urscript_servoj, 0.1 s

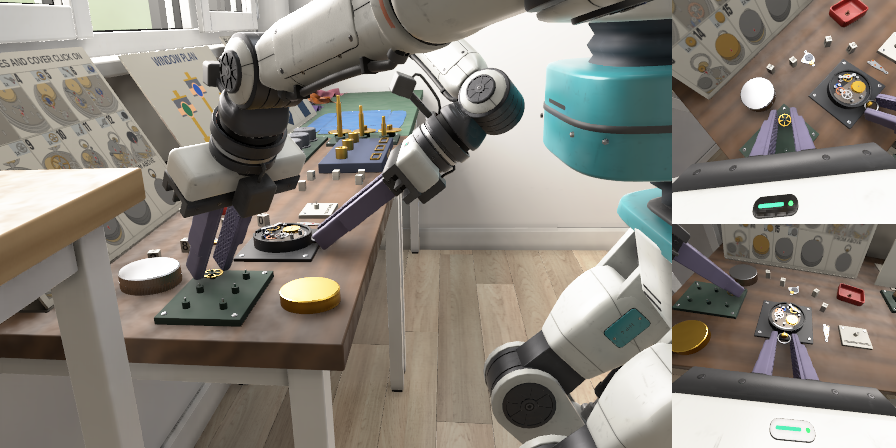R joints 92 -13 -122 106 -138 94 -44, 432 61 19, 79 -6 -62, -7 -100 0, 24. L joints 84 56 -100 103 -101 41 7, 553 177 28, 41 -40 -82, -69 -72 0, 23. Torso joints 225. Base. Camera 337 804 272, 11 -95 -31, -99 -9 -6
servoj([1.5972, -0.2355, -2.1249, 1.8570, -2.4125, 1.6469, -0.7703]) # right
rq_move(207) # right
servoj([1.4645, 0.9689, -1.7486, 1.7974, -1.7594, 0.7170, 0.1189]) # left
rq_move(209) # left
set_torso([0.225])
set_base([0.000, 0.000, 0.0000])

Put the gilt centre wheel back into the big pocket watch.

rq_move(228) # right
servoj([1.4760, 0.9734, -1.7414, 1.8050, -1.7493, 0.7321, 0.1177]) # left
rq_move(215) # left
set_base([0.000, 0.000, 0.0002])
